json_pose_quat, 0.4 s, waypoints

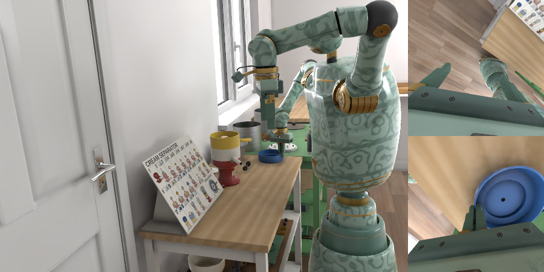R 189 -509 37, 0 0 -100, 82 -57 0, 3. L 390 380 424, 0 0 -100, 0 -100 0, 110. Base. Camera 554 1473 662, 2 -97 -24, -100 0 -8
{"right": {"position": [0.189, -0.509, 0.037], "rotation": [0.002, -0.886, -0.463, 0.000], "gripper": 0.003}, "left": {"position": [0.390, 0.380, 0.424], "rotation": [0.000, -1.000, -0.001, -0.001], "gripper": 0.110}, "base": [0.000, 0.000, 0.000]}

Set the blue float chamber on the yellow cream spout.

{"right": {"position": [0.243, -0.449, 0.151], "rotation": [0.002, -0.870, -0.492, 0.000], "gripper": 0.000}}
